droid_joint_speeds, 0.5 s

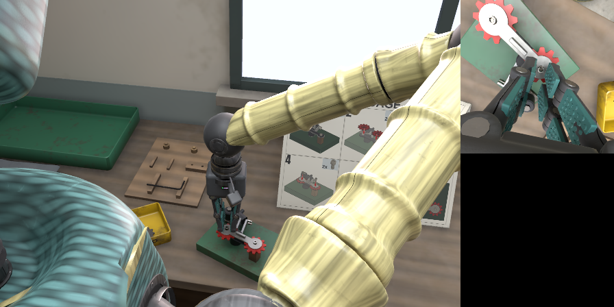R joints 115 37 47 124 -87 -57 75, 583 -123 97, -1 0 -100, -8 100 0, 15. Torso joints 661. Camera -182 -251 897, 77 12 -62, 15 -99 -1

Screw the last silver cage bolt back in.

[-0.04, -0.02, 0.05, 0.02, -0.02, -0.02, -1.91, 0.87, 0.000]
